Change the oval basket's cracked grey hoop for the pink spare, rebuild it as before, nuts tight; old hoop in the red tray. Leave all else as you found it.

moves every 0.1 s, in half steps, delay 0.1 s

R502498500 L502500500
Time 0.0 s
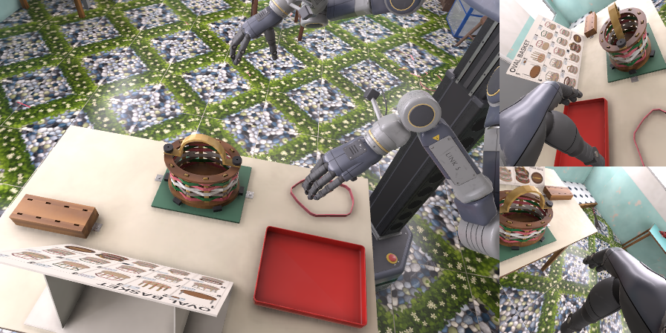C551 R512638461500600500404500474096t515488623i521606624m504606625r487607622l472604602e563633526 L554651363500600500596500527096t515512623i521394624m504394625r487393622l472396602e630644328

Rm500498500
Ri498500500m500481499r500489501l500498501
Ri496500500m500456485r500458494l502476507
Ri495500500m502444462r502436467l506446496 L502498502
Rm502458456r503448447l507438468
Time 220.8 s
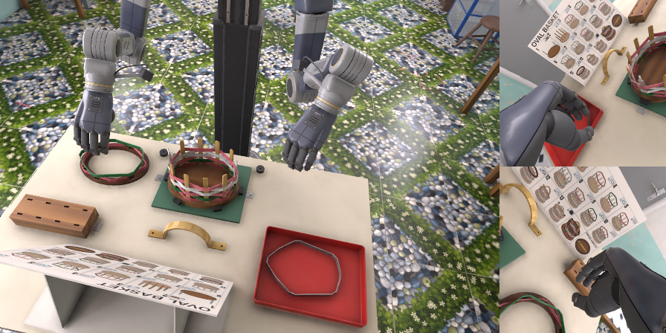C551 R414664393483599498508499400017t515531624i521563625m504563625r487564621l473566609e416651488 L535650379500600500565500576018t515469624i521437625m504437625r487436622l472435610e549652450

R460558512
R482556506
R492552504
R498556504
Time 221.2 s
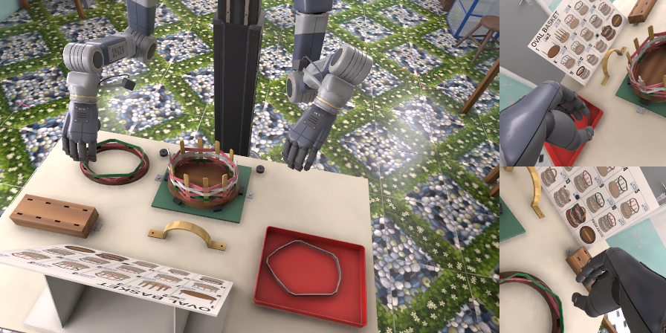C551 R407674395483599498511500401017t515531624i521563625m504563625r487564621l473566609e423652492 L535650379500600500565500576018t515469624i521437625m504437625r487436622l472435610e549652450

R500558502
R500538502
R500514502
hold
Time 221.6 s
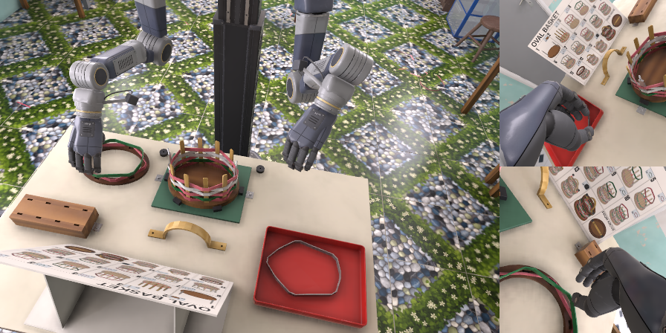C551 R406685395483599498511500401017t515531624i521563625m504563625r487564621l473566609e434654492 L535650379500600500565500576018t515469624i521437625m504437625r487436622l472435610e549652450

hold
hold
hold
R500498504
hold
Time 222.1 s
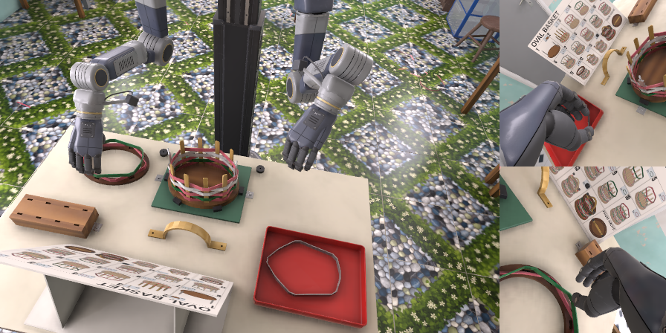C551 R406685395483598498511500401017t515531624i521563625m504563625r487564621l473566609e434654492 L535650379500600500565500576018t515469624i521437625m504437625r487436622l472435610e549652450

hold
hold
R502518502e524502494
R502538500e542502490
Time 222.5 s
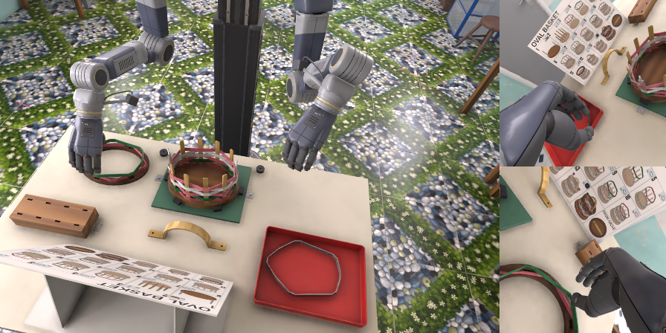C551 R406686395483598498511500401017t515531624i521563625m504563625r487564621l473566609e435654492 L535650379500600500565500576018t515469624i521437625m504437625r487436622l472435610e549652450

R502538500e534500490
R502526502
R502522502
R498520504
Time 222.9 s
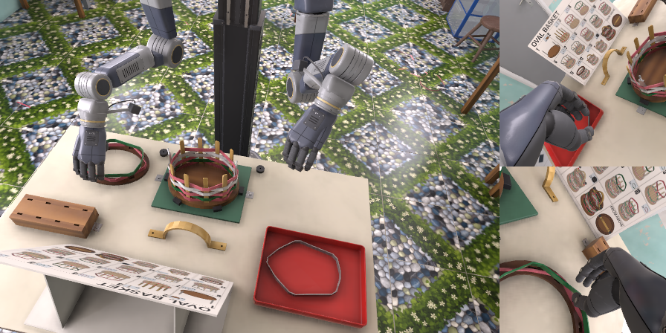C551 R406694395483598498511500401017t515531624i521563625m504563625r487564621l473566609e443654490 L535650379500600500565500576018t515469624i521437625m504437625r487436622l472435610e549652450

R498512504
R500504502
hold
Rt500503500i500496500m500497500r500496500l500496500
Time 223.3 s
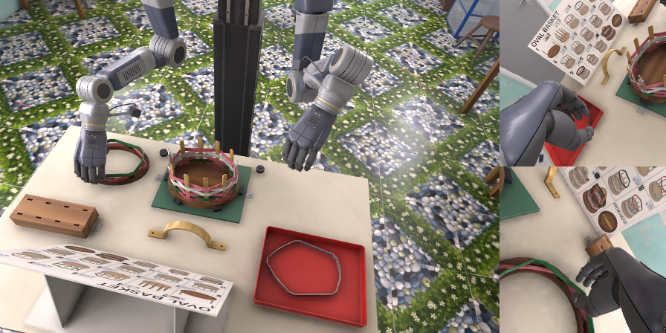C551 R406696395483598498511500401017t515531624i521563625m504563625r487564621l473566609e444654490 L535650379500600500565500576018t515469624i521437625m504437625r487436622l472435610e549652450

Rt500504500m500496500l500495500
Ri500495500m500496500r500496500l500495500
Rt500504500i500495500m500496500r500495500l500495500
Rt500503500i500495500m500496500l500495500
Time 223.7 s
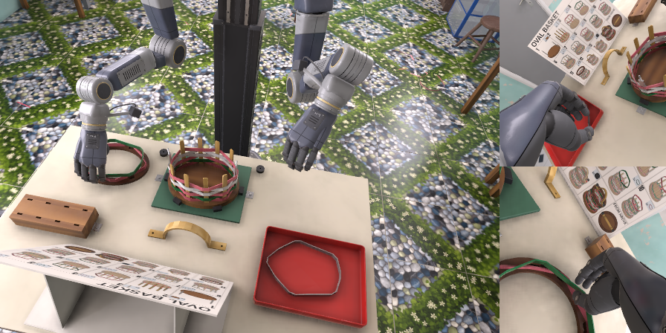C551 R406696395483598498511500401009t515535624i521558625m504559625r487560621l472561609e444654490 L535650379500600500565500576018t515469624i521437625m504437625r487436622l472435610e549652450

Rt500503500i500495500m500496500r500495500l500495500
Rt500504500i500495500m500496500r500495500l500495500
Ri500496500m500495500r500495500
R500494502t500502500i500498500m500495500
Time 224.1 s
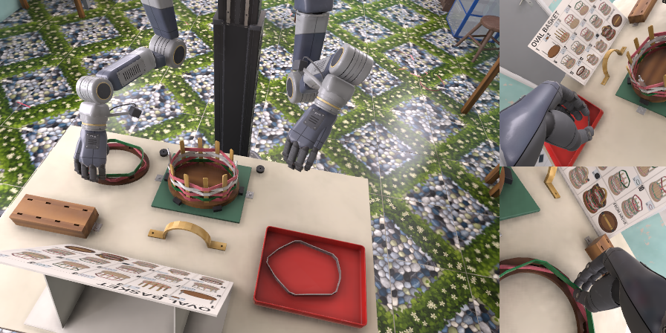C551 R406696395483598498511500401001t515538624i521553626m504554625r487554621l472554609e444654490 L535650379500600500565500576018t515469624i521437625m504437625r487436622l472435610e549652450

R500476502t501505498i499496498m500500499r501495500l500496500
R500454502t501512496i499493497m500500499
R500430502t502517493i499491496m500499498
R502414502m500497498r500499500
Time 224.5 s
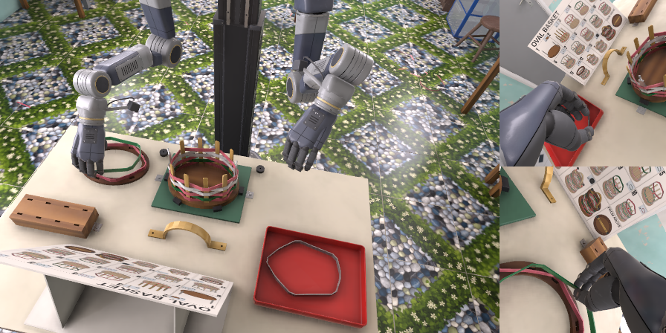C551 R406686395483598498511500401000t515540624i521552625m504554625r488548622l472550610e438654491 L535650379500600500565500576018t515469624i521437625m504437625r487436622l472435610e549652450

R502412502t502515494i499490496m501495498r500499500
R506418500
R522418496
R544420490m500495498
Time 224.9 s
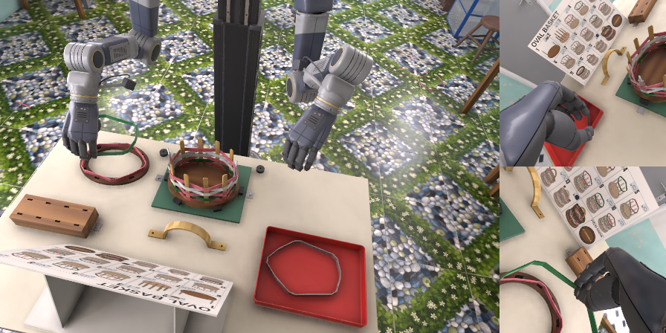C551 R407670395483598498511500401000t515541623i521552626m505554625r488548622l472550609e425653490 L535650379500600500565500576018t515469624i521437625m504437625r487436622l472435610e549652450

R570440484
R588466480498500500500
R598488476496500500500
R602498476496500500500
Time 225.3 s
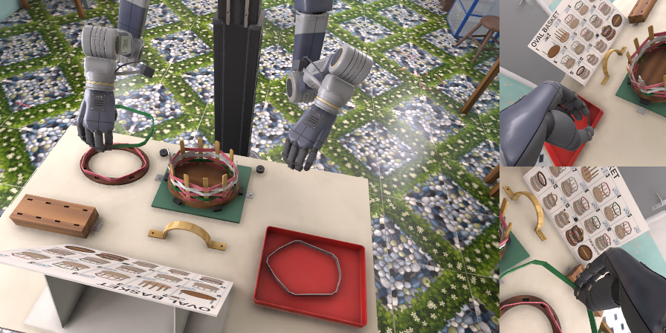C551 R426659390482598497511499401000t515541623i521552626m504554625r488547622l472550609e414650481 L535650379500600500565500576018t515469624i521437625m504437625r487436622l472435610e549652450

R602502476496500498500e494492452
R600502478496500498500e492488444
R598502476496500500500
R600502476
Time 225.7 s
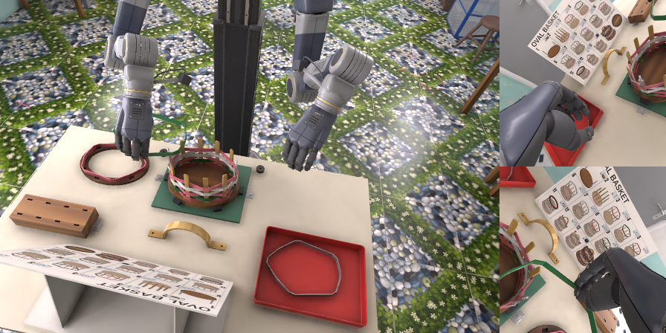C551 R448660384482598494511496401000t515541623i521552626m504554625r488547622l472550609e414648468 L535650379500600500565500576018t515469624i521437625m504437625r487436622l472435610e549652450

R602502476496500500500
R600502478
R588500482496500498500
R570498486e522480446
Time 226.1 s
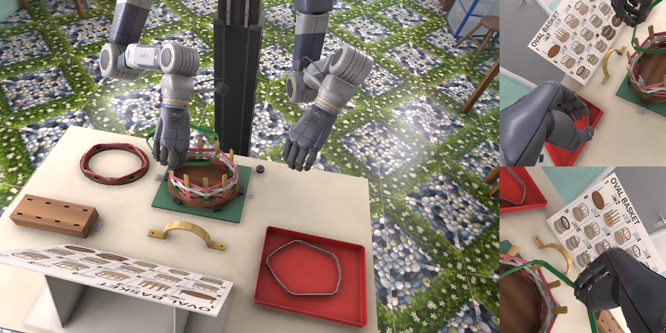C551 R469660379482598493511494401000t515541623i521552626m504554625r488547622l472550609e419644453 L535650379500600500565500576018t515469624i521437625m504437625r487436622l472435610e549652450

R540500492
hold
hold
hold
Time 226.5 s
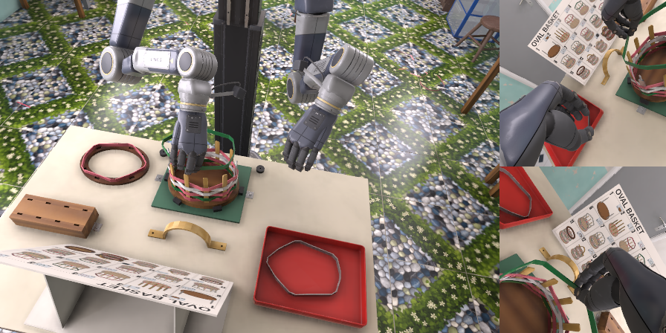C551 R474660377483598492511494401000t515541623i521552626m504554625r488547622l472550609e420642449 L535650379500600500565500576018t515469624i521437625m504437625r487436622l472435610e549652450

hold
R500498502
R500502502498504500500
R500508502496514498500
R500512502496514496500
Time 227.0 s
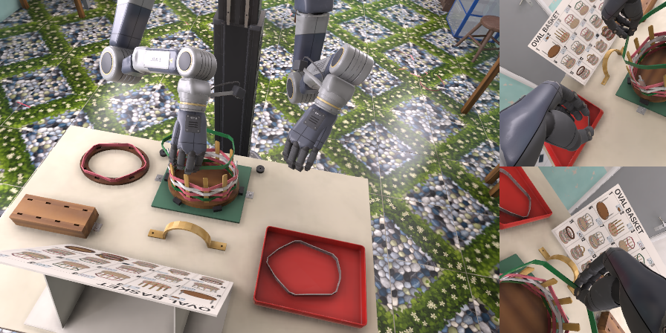C551 R474661377483598491508493401000t515541623i521552626m504554625r488547622l472550609e421643449 L535650379500600500565500576018t515469624i521437625m504437625r487436622l472435610e549652450

R500510502498508498500t501513495
R498508502
hold
hold
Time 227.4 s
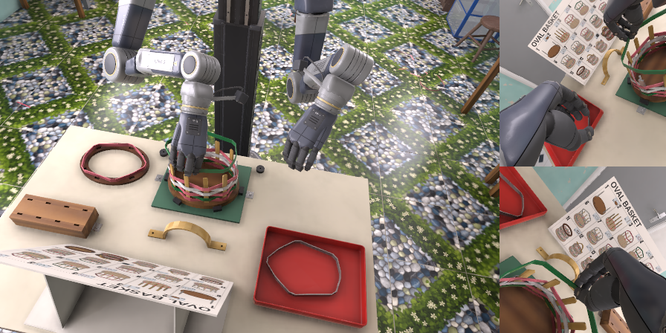C551 R474663377484598491503492400000t515541623i521552625m504553625r488547622l472550609e422643451 L535650379500600500565500576018t515469624i521437625m504437625r487436622l472435610e549652450

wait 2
R500500502
R500506502
R500512502
R500514502
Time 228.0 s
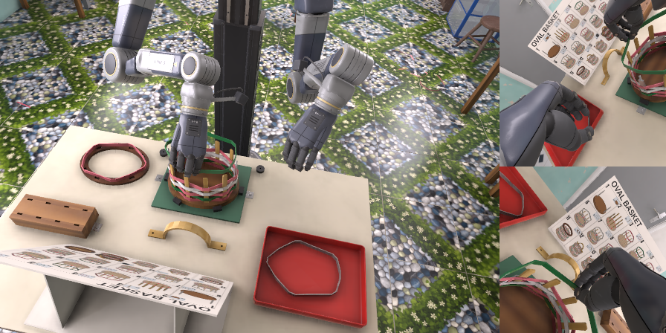C551 R474664377484598491503492400000t515541623i521552625m504553625r488547622l472550609e422644451 L535650379500600500565500576018t515469624i521437625m504437625r487436622l472435610e549652450

R500516502
R498516502
R498514502
R500508502
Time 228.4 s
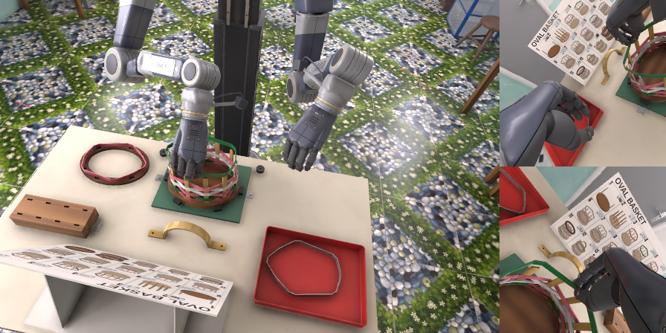C551 R474668377484598491503492400000t515541623i521552625m504553625r488547622l472550609e422645453 L535650379500600500565500576018t515469624i521437625m504437625r487436622l472435610e549652450

hold
hold
hold
R500508504
